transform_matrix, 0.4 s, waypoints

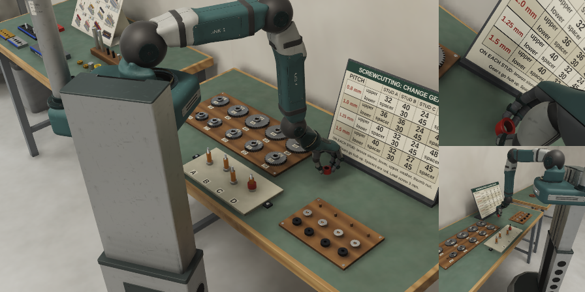R 404 -371 39, 1 -2 -100, 66 -75 2, 20, tips 15 29 124, 24 65 126, 6 64 125. Base. Camera -1077 -696 1173, 75 35 -56, 36 -93 -9
matrix: 0.752 0.659 0.014 0.404 0.659 -0.752 -0.017 -0.371 -0.001 0.022 -1.000 0.039; gripper: 0.020; thumb: 0.015 0.029 0.124; index: 0.024 0.065 0.126; middle: 0.006 0.064 0.125
base: 0.000 0.000 0.000

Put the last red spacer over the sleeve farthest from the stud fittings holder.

matrix: 0.655 0.755 0.016 0.399 0.755 -0.655 -0.018 -0.274 -0.003 0.024 -1.000 0.060; gripper: 0.005; thumb: 0.016 0.047 0.119; index: 0.022 0.055 0.123; middle: 0.006 0.056 0.122
